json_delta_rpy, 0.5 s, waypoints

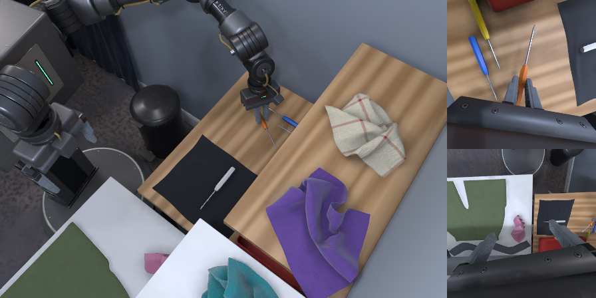R 438 -128 1208, 0 0 -100, 0 100 0, 110. L 664 335 861, 19 -18 -97, -68 -73 0, 15. Base. Camera 858 -269 1842, -23 41 -88, 90 44 -3

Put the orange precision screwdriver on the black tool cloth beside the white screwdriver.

{"right": {"position": {"x": -0.2, "y": 0.0, "z": 0.1}}, "left": {"position": {"x": -0.3, "y": -129.9, "z": 4.3}, "rotation": {"roll": 0.2, "pitch": 0.1, "yaw": -35.7}, "grip": 0.11}, "base": {"forward": -0.1, "left": 0.0, "turn_left": 0.0}}
